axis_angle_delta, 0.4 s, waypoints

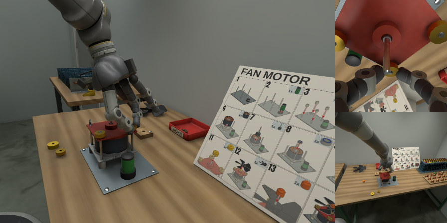R 483 -456 911, 22 -31 -93, 86 51 4, 16, tips 0 -22 175, 30 105 172, 0 17 177, -30 100 174. Camera 223 -852 1111, 66 67 -33, 73 -69 5

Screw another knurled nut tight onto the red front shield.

position: 0.1 0.2 0.1; rotation: 0.00 0.00 -1.00 6.8; gripper: 0.1; thumb: 0.0 3.2 -1.5; index: 0.0 -0.2 0.1; middle: 0.0 -4.4 -2.7; ring: 0.0 -0.6 0.2
